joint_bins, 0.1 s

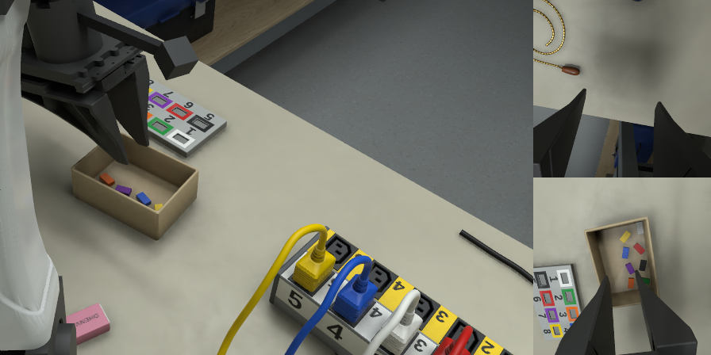R joints 43 11 109 68 101 -54, 293 -176 826, 2 -23 -97, -99 -13 1, 28. L joints 1 26 74 81 90 3, 397 294 874, -3 1 -100, -4 100 1, 75. Camera -19 -496 1236, 62 34 -70, 59 -80 13

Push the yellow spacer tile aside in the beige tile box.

118 120 137 121 121 118 0 128 128 128 128 128 128 255
